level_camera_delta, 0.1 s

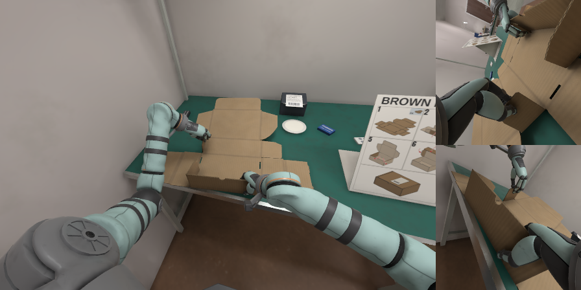R 40 516 304, -22 97 5, -24 -10 96, 2, tips 18 32 104, 17 51 103, 3 42 104. L -108 453 513, 11 91 39, -98 4 19, 0, tips 12 -35 104, 18 -43 106, 6 -45 104. Base. Head 34 35. Camera 1312, -7 69 72, 99 11 0

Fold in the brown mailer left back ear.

R501509502499501500498t501537475i500487495m502485491 L495508479512506499500t508463474i496528482m499512492 B500500500 E500500
